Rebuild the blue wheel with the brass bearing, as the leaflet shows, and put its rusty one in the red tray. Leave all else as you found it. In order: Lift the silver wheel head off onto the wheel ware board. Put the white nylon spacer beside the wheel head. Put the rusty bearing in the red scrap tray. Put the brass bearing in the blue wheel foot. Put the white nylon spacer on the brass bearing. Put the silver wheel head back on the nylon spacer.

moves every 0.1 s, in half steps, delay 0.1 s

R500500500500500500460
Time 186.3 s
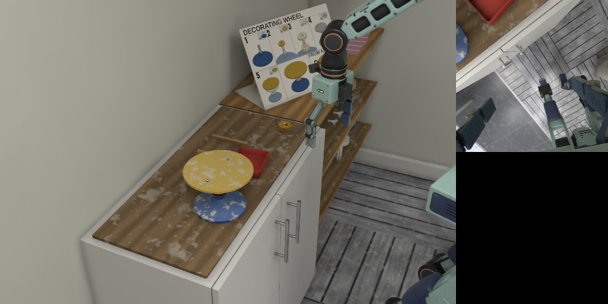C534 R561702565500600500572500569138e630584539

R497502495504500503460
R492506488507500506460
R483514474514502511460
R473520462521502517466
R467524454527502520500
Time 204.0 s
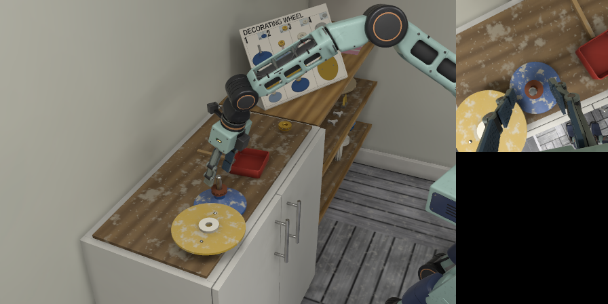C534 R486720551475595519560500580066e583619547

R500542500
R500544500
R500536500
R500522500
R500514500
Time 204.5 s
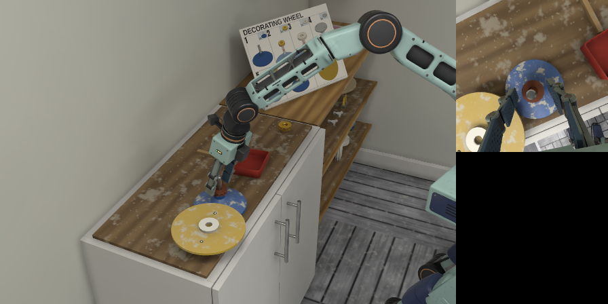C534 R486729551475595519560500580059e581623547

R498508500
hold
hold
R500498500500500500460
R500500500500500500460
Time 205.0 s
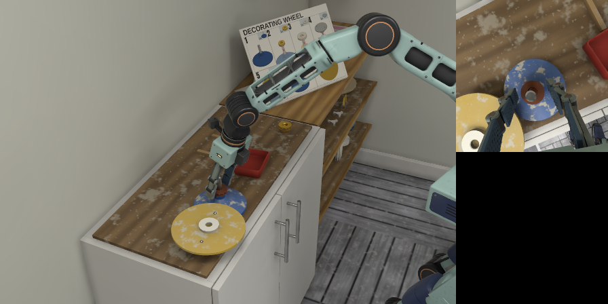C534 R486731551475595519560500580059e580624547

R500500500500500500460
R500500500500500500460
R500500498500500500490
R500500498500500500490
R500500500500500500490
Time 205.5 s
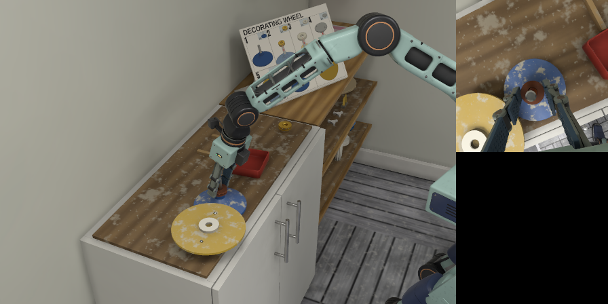C534 R486731551475595519560500580043e580624547

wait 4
R500484500
R500466500
R500442500
R500428500
R502418502
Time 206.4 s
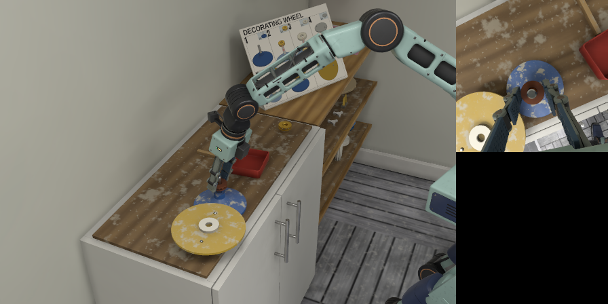C534 R486725551475595519560500580042e582621547

R506424509
R517452536e526474524
R530488563e526482540
R535520577
R539538580
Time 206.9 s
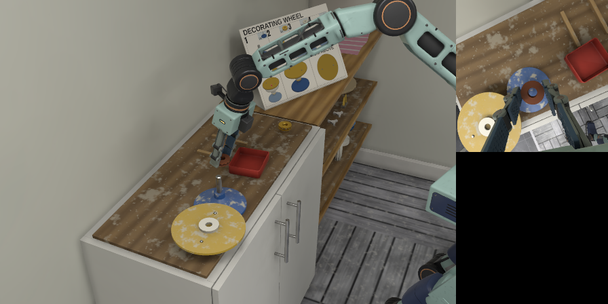C534 R490710559475595519560500580042e589613551

R540550582
R540550582
R541548580
R539548578
R537548577
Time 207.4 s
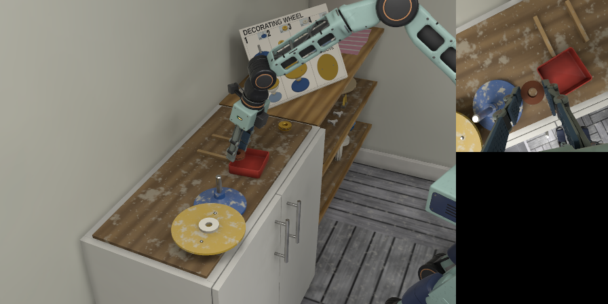C534 R500722581475595519560500580042e594613562

R536544573
R527532555
R519522535
R509510516
hold
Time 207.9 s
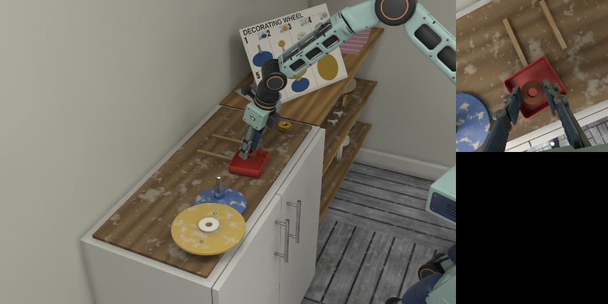C534 R508733597475595518560500580042e597616571

hold
hold
R493512503
R491526504
R493536503
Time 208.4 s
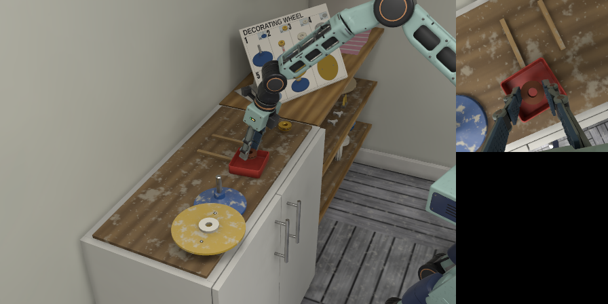C534 R508734598475595519560500580042e596617571

R498534500
R498526500
R500518500
R500510500
R502508500500500500510
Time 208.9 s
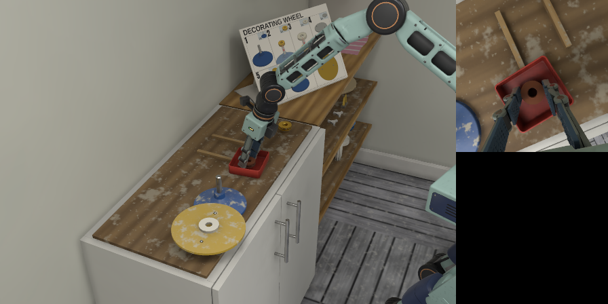C534 R507742598475595519560500580042e592622572

R500504500
hold
hold
hold
hold
R500486500
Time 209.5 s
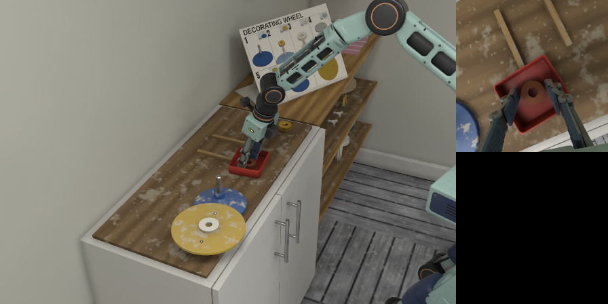C534 R507743598475595519560500580053e592622572

R502468502500500500509
R508450512e527476510
R516444524500502500500
R533458548498506500500
R547474571498510500500
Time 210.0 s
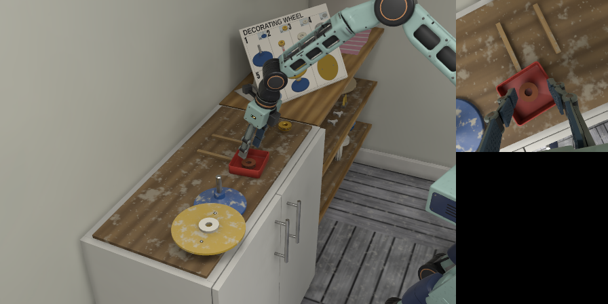C534 R510732602475595519561500579062e597618573

R556486585500510500500
R556488585500510500500
R556488583500510500500
R556490585500510500500
R556498583500508500500
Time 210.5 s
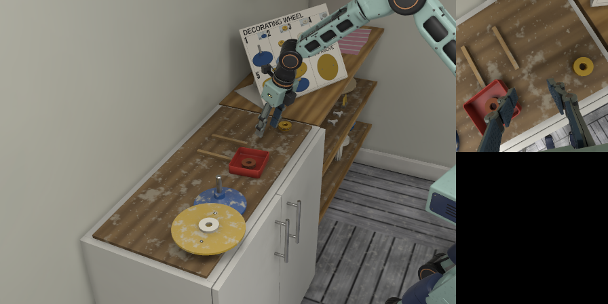C534 R524728624477595521568500573062e607614581

R556504585500506498500
R551510580500506500500e533516539
R548514573500506500500e531518539
R538512555e523514527
R523506535
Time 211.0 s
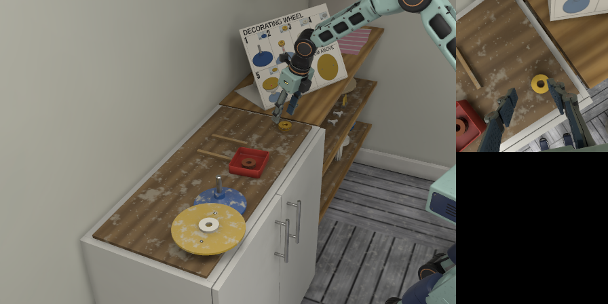C534 R539730646478595522572500569062e617617591

R511502517
hold
hold
hold
R496514499500502500497
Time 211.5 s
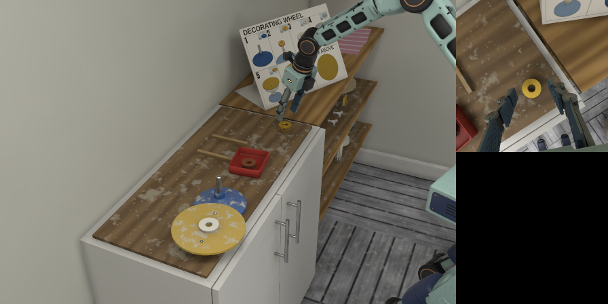C534 R541731649478595522572500569062e619618593

R494526499
R494538499
R496540501
R496532501
R498522500
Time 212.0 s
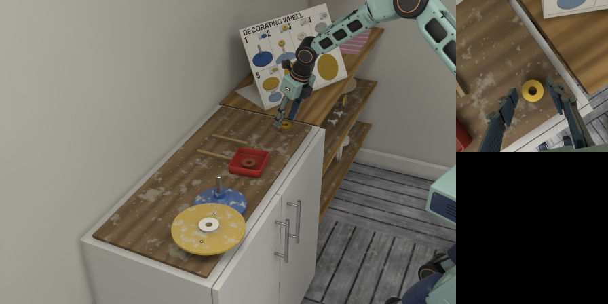C534 R540739649479595522573500569059e616622594

R500512500
R500506500
R500504500
hold
R500500500500500500460
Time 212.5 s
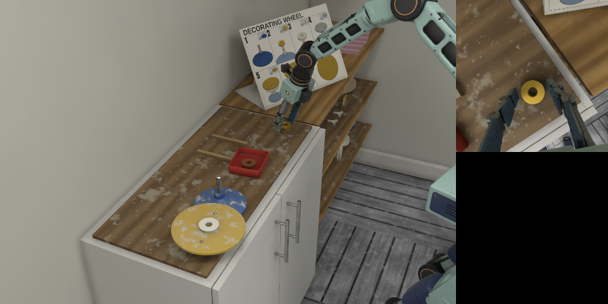C534 R539741649479595522573500569059e615624595

R500500500500500500460
R500500500500500500460
R500500500500500500460
R500500500500500500490
R500500500500500500490
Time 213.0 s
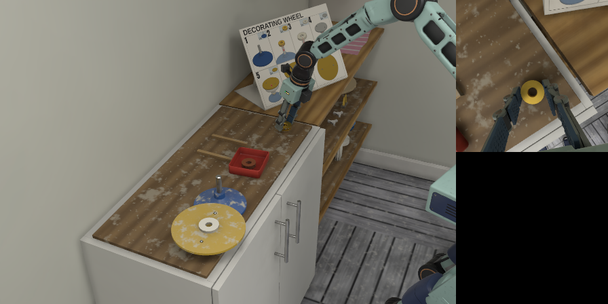C534 R539741649479595522573500569042e615624595

R500500500500500500490
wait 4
R497484493
R491468484500498500500
R474462456500496500500
R460464426500496500500
